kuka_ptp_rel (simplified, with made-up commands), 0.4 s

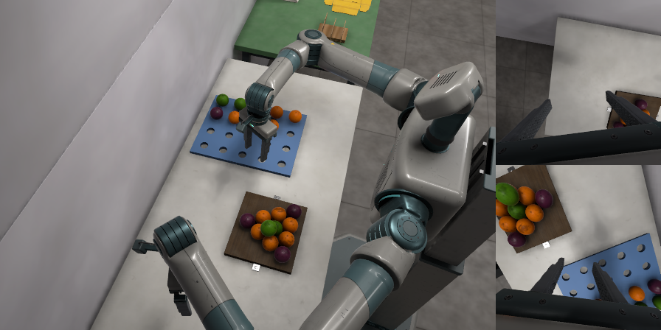R joints 86 22 -82 108 89 -96 20, 539 -35 957, 0 1 -100, 92 -40 0, 67. L joints 105 75 -87 106 -81 106 -124, 502 504 1073, 0 0 -100, 41 -91 0, 128. Torso joints 683. Camera 244 782 2079, 21 -54 -81, -92 -39 2

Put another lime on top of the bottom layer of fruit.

R: PTP_REL {A1 -0.98, A2 8.06, A3 -0.53, A4 -6.03, A5 -1.50, A6 1.63, A7 -14.14}
L: PTP_REL {A1 -0.21, A2 0.13, A3 -0.10, A4 0.10, A5 -0.13, A6 -0.29, A7 -0.07}
SET_torso({t1 2.3})
